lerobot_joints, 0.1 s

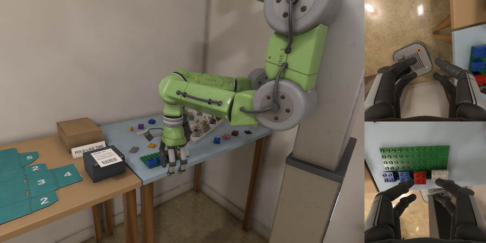R joints -39 -13 40 67 142 115 -76, 376 48 86, 0 2 -100, -23 -97 -2, 41, tips 19 -29 146, 18 29 147, -18 28 146, -18 -29 147. L joints 0 -52 39 104 144 111 -60, 253 197 87, 0 0 -100, 91 -41 0, 36, tips 19 26 147, 18 -26 146, -18 -26 146, -18 26 147. Torso joints 837. Base. Camera -177 641 467, 62 -71 -34, -74 -67 3
{"right_j1.pos": -39.2, "right_j2.pos": -12.9, "right_j3.pos": 40.4, "right_j4.pos": 67.5, "right_j5.pos": 142.2, "right_j6.pos": 115.4, "right_j7.pos": -75.6, "right_grip.pos": 33, "right_thumb_x.pos": 18.9, "right_thumb_y.pos": -28.9, "right_thumb_z.pos": 146.2, "right_index_x.pos": 18.4, "right_index_y.pos": 28.6, "right_index_z.pos": 146.6, "right_middle_x.pos": -18.4, "right_middle_y.pos": 28.2, "right_middle_z.pos": 146.4, "right_ring_x.pos": -18.4, "right_ring_y.pos": -28.6, "right_ring_z.pos": 146.7, "left_j1.pos": -0.4, "left_j2.pos": -51.8, "left_j3.pos": 39.1, "left_j4.pos": 104.2, "left_j5.pos": 143.8, "left_j6.pos": 111.4, "left_j7.pos": -60.1, "left_grip.pos": 28, "left_thumb_x.pos": 18.5, "left_thumb_y.pos": 26.2, "left_thumb_z.pos": 146.8, "left_index_x.pos": 18.4, "left_index_y.pos": -25.6, "left_index_z.pos": 146.2, "left_middle_x.pos": -18.4, "left_middle_y.pos": -26.1, "left_middle_z.pos": 146.3, "left_ring_x.pos": -18.4, "left_ring_y.pos": 25.9, "left_ring_z.pos": 146.7, "t1.pos": 836.9, "forward.pos": 0.0, "left.pos": 0.0, "turn_left.pos": 0.0}

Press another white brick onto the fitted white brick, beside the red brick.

{"right_j1.pos": -33.3, "right_j2.pos": -19.6, "right_j3.pos": 43.7, "right_j4.pos": 72.5, "right_j5.pos": 140.9, "right_j6.pos": 117.9, "right_j7.pos": -80.2, "right_grip.pos": 33, "right_thumb_x.pos": 18.9, "right_thumb_y.pos": -29.1, "right_thumb_z.pos": 146.3, "right_index_x.pos": 18.4, "right_index_y.pos": 29.2, "right_index_z.pos": 146.5, "right_middle_x.pos": -18.4, "right_middle_y.pos": 28.4, "right_middle_z.pos": 146.3, "right_ring_x.pos": -18.4, "right_ring_y.pos": -28.8, "right_ring_z.pos": 146.6, "left_j1.pos": -0.5, "left_j2.pos": -51.8, "left_j3.pos": 39.1, "left_j4.pos": 104.3, "left_j5.pos": 143.8, "left_j6.pos": 111.4, "left_j7.pos": -60.1, "left_grip.pos": 29, "left_thumb_x.pos": 18.5, "left_thumb_y.pos": 26.0, "left_thumb_z.pos": 146.8, "left_index_x.pos": 18.4, "left_index_y.pos": -25.8, "left_index_z.pos": 146.1, "left_middle_x.pos": -18.4, "left_middle_y.pos": -26.4, "left_middle_z.pos": 147.1, "left_ring_x.pos": -18.4, "left_ring_y.pos": 25.8, "left_ring_z.pos": 146.8, "t1.pos": 836.8, "forward.pos": 0.1, "left.pos": -0.1, "turn_left.pos": 0.0}
